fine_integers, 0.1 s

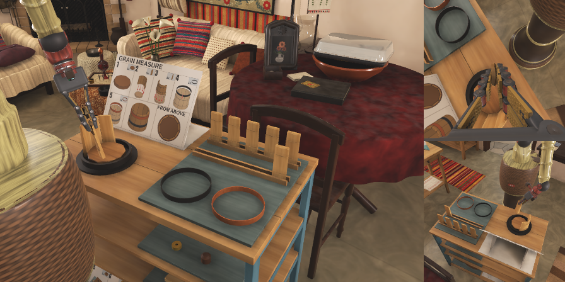R 425 159 190, -7 -43 -90, -88 45 -15, 9. Base. Camera -274 -741 766, 72 46 -51, 53 -85 -1
42466,15855,19027,14220,-24254,5014,872,0,0,0

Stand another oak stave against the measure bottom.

40744,21223,18314,13480,-24666,4896,48,5,8,0
